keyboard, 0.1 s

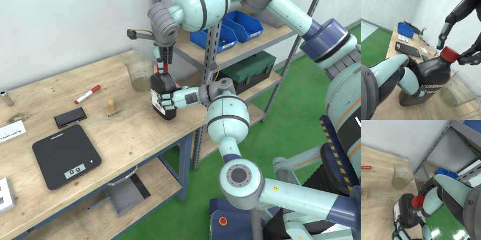R -52 417 642, 0 100 1, -2 -1 100, 41, tips 16 19 124, 22 74 125, 4 76 126, -12 69 122. L -29 527 625, -54 48 69, 79 -1 62, 50, tips 15 -19 124, 21 -84 125, 4 -84 125, -12 -82 121. Camera 642, 2 73 68, 100 -3 0

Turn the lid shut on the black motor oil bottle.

R> d1 f1 s1 q11 z12 thumb 0 2 0 index 1 -2 0 ring 0 1 0 L> x15
